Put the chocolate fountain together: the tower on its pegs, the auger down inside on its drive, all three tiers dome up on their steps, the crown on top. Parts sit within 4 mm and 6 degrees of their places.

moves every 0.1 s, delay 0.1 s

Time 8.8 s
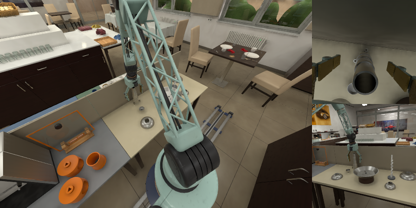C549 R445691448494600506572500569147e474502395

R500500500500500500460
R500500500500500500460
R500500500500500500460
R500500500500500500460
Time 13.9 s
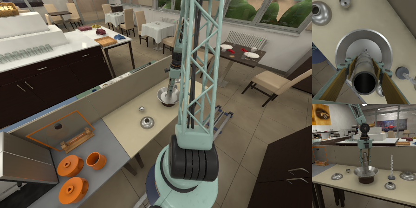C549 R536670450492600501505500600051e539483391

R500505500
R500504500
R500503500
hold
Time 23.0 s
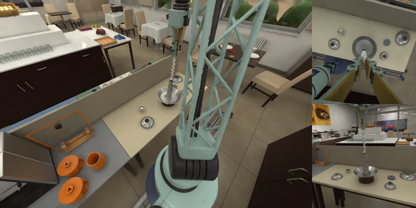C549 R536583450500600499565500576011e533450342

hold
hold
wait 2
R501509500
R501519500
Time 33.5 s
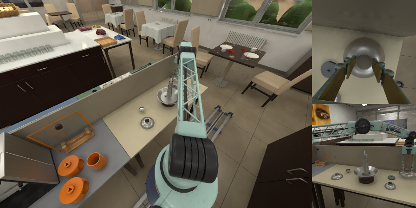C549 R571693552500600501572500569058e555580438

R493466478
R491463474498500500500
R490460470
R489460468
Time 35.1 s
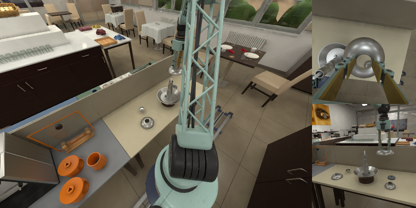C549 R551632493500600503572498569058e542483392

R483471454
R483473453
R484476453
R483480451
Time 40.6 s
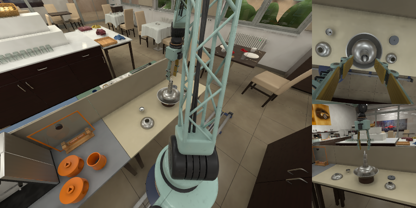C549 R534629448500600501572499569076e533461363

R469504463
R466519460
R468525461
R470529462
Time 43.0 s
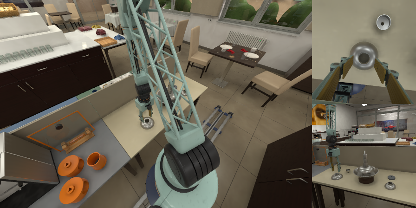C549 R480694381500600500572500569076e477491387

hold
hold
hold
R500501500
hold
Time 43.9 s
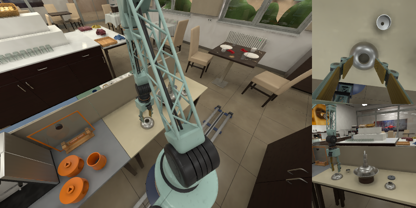C549 R480694381500600500572500569076e477492387

R500526500
R500519500
R500510500
hold
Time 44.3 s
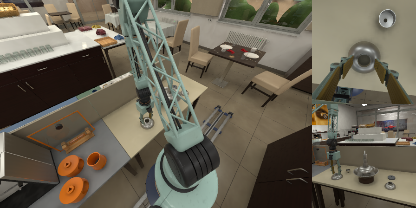C549 R480703381500600500572500569076e474502395

hold
R500500500500500500461
hold
hold
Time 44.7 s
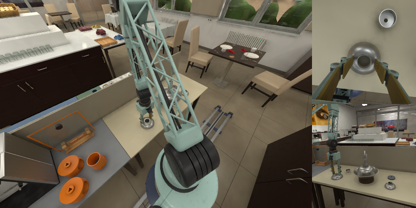C549 R481704381500600500572500569076e474503395

hold
hold
hold
hold
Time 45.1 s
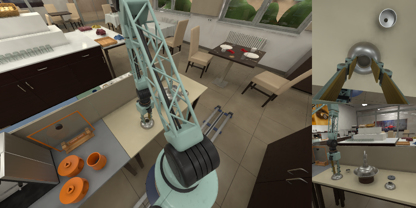C549 R480704381500600500572500569051e474503395

hold
R500487501
R501472502
R505457504
R507451508
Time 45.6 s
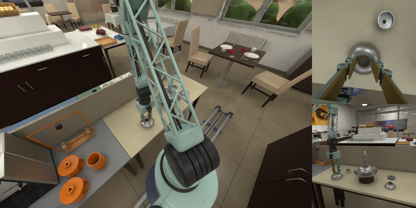C549 R481699382500600500572500569051e476497391

R510448512
R513448516
R516451520
R517453522
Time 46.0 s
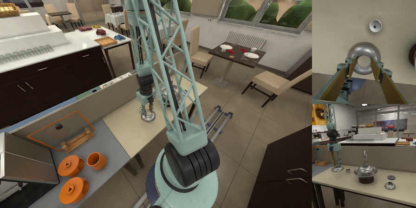C549 R485677386500600500572500570051e490475375

R519454524
R521456526
R523458528
R524460529
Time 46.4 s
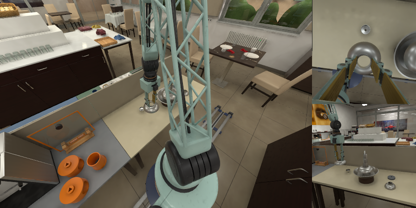C549 R492658396499600499572501570051e505461360

R525461530
R526462532
R527464534
R527466535
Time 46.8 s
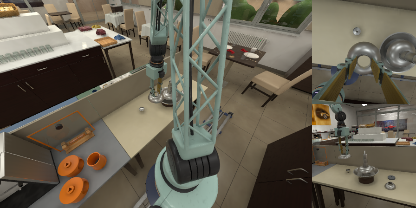C549 R503641409499600499572502570051e516454350

R528468535
R529469536
R531471537
R531475539
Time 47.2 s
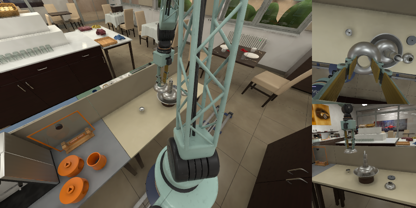C549 R514626423499600499572502570051e524452347

R532479540
R533484541
R532496539
R528509535
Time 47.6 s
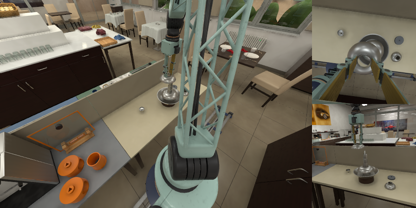C549 R528616439499600498572502570051e530454352

R517517523
R508517510
R502511503
hold
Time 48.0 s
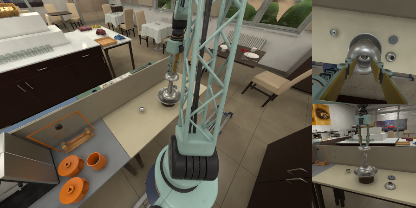C549 R536622449499600498572502569051e534460361

R499500500
hold
hold
hold
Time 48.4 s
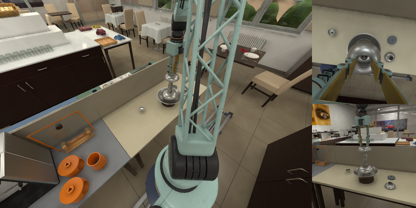C549 R536623450500600500572500569051e534460361

R500513500
R500527500
R500540501
R500543500
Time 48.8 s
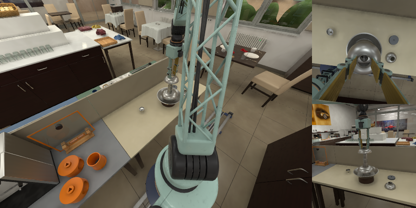C549 R536628450500600500572500569051e534462365

R500543500
R500539500
R500529500
R500520499
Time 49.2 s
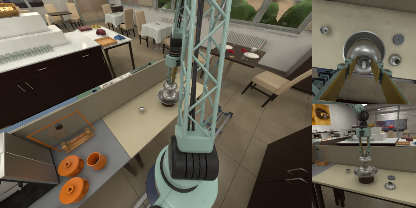C549 R536648450500600499572501569051e534470376

R500521499
R500527500
R500526501
R500518500
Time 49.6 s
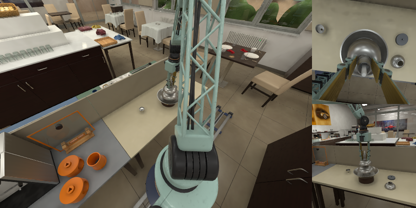C549 R536659450500600499572500569051e534475383

R500507499
R500502500
hold
hold
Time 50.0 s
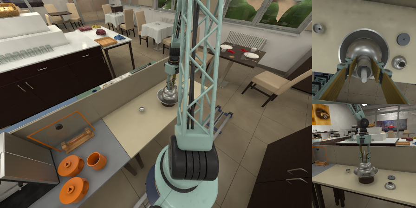C549 R536662450500600500572500569051e534478386

R500500500500500500517
hold
hold
hold
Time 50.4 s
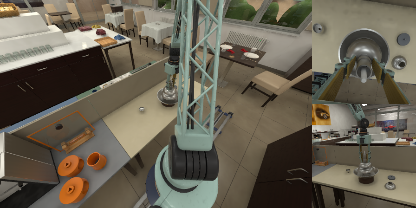C549 R536662450500600500572500570060e534478386

R500498500
R500487500
R500473500
R500458500
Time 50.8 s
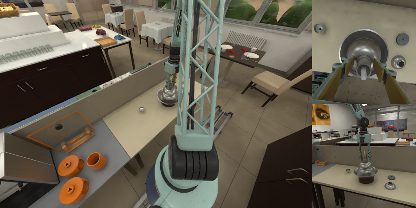C549 R536658450500600500572500570068e534477384

R500450500500500500500
R500445500
R502446501
R510455507
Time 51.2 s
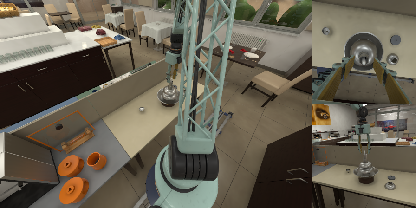C549 R536637450500600501572499570068e534466371

R521467515499500500503
R533487523
R541505528
R543521530
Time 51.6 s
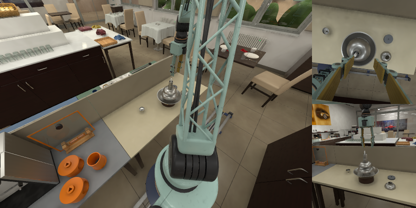C549 R546625457500600501572500570071e538463366

R542528528
R539533526
R537536525
R535540524
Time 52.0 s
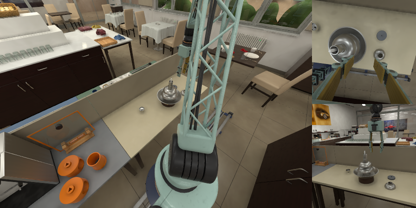C549 R563637469499600499572502570071e548473380

R534542522
R531544520
R528547519
R525549517
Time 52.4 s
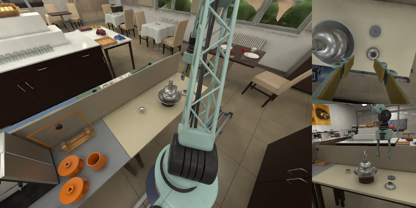C549 R576654478499600498572502569071e557487393

R523551515
R520553512
R516554511
R512553507
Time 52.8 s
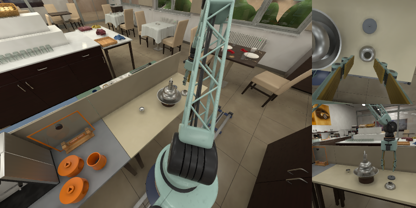C549 R585676484499600498572502569071e564503405

R508549505
R504537502
R502523501
R501509499
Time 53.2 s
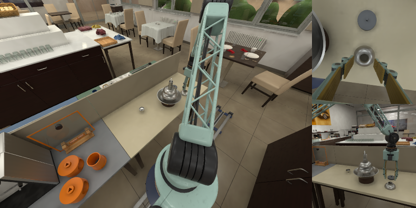C549 R588694486499600499572501570071e568517413

hold
hold
hold
hold
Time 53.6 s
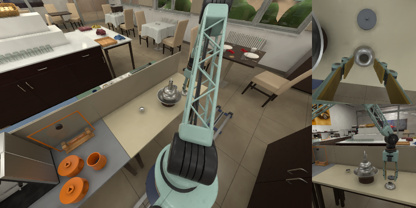C549 R588695486500600500572500570071e568518414

R500512501
R500523501
R499527500
R499520499
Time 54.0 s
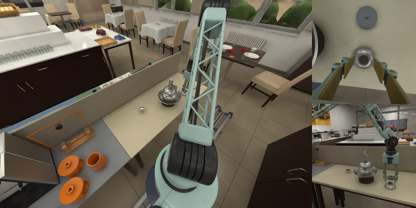C549 R588702486500600500572500570071e569522416

R500510500
hold
hold
R500500500500500500460
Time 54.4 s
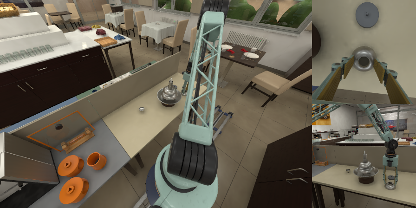C549 R588705486500600500572500570071e569526418

R500501500
hold
hold
hold
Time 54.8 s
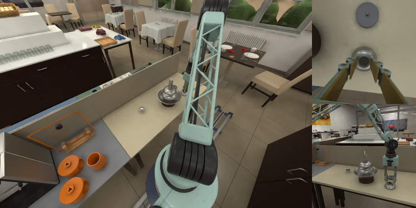C549 R588705486500600500572500570045e569526418

hold
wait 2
R500487499
R499472499
R497457498
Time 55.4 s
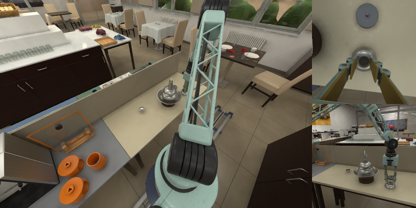C549 R588704485500600500572500570044e569524417

R494451497
R491447494
R489447492
R487449491
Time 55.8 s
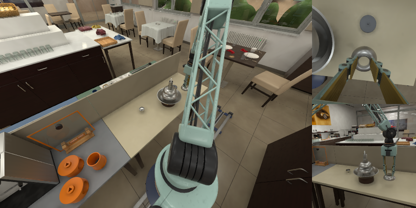C549 R585681484500600501572499570044e566509409

R485450490
R482450487
R480452486
R477453485
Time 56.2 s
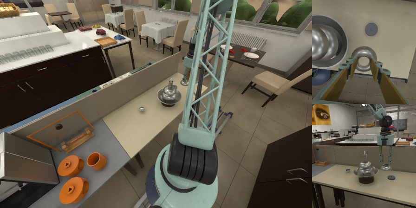C549 R578660479501600502572498569044e560493398

R476454484
R474456482
R472457481
R470459480
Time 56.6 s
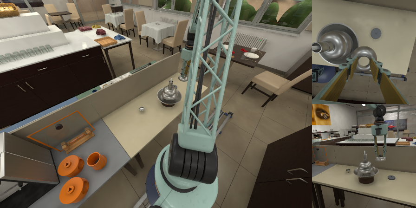C549 R568640472501600502572498569044e552479386

R469461479
R467464477
R464466477
R462471475
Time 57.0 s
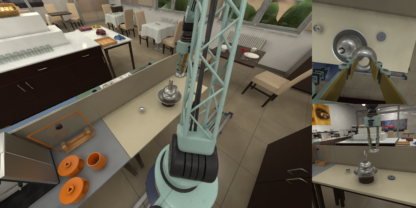C549 R555624463501600502572498569044e544467372

R461478473
R464494475
R469509480
R481518488
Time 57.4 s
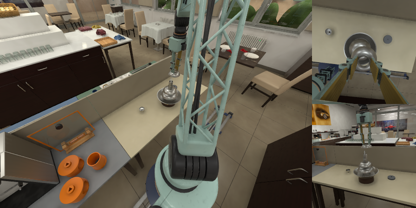C549 R539618452501600502572498569044e535459360

R492517494
R498510498
R500504500
hold
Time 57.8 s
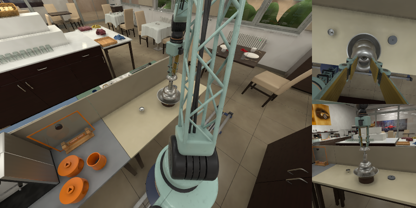C549 R536624450500600500572500570044e533460362

hold
hold
hold
R499512500
R499525500
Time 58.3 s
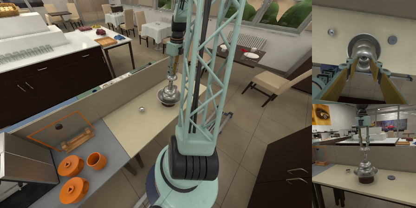C549 R536624450500600500572500570044e534460362

R500533501
R500531500
R500524500
R500519500
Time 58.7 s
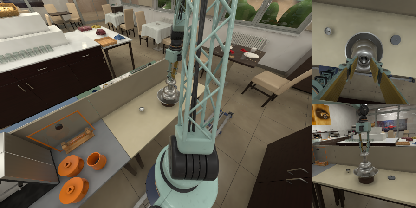C549 R536637450500600499572501570044e534465370

R500521499
R500528500
R500527501
R500517500
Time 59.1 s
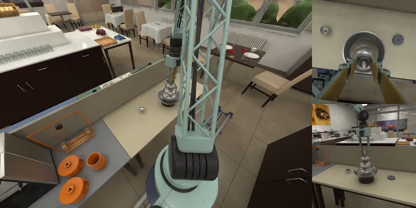C549 R536648450500600499572500570044e534469376

R500507499
R500502499
hold
hold
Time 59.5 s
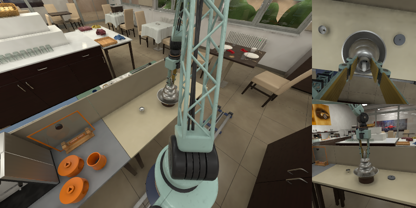C549 R536651450500600500572500570044e534472379

R500500501500500500517
hold
hold
hold
